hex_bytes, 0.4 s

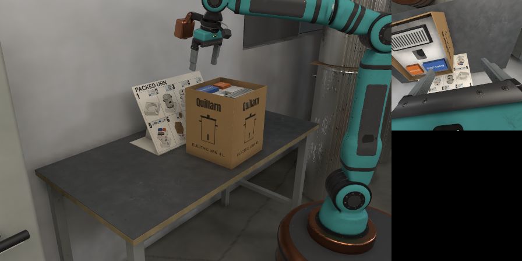R 28 249 1226, -15 98 13, -63 1 -77, 110. Base. Camera 646, 0 38 93, 100 0 0

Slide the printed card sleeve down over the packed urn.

done
